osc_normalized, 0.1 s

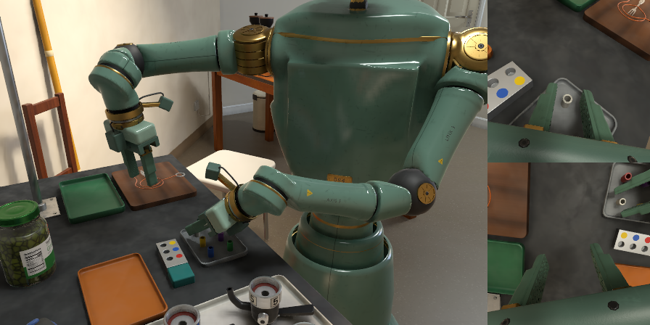R 433 -370 131, -14 5 -99, 35 94 0, 53. L 426 -251 32, -15 -79 -59, -98 19 0, 30. Camera 1059 94 473, -86 -33 -39, -35 94 0

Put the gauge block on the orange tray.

[0.000, 0.000, 0.000, 0.000, 0.000, 0.000, 0.04, 0.002, -0.002, 0.002, 0.000, 0.000, 0.000, 1.00]
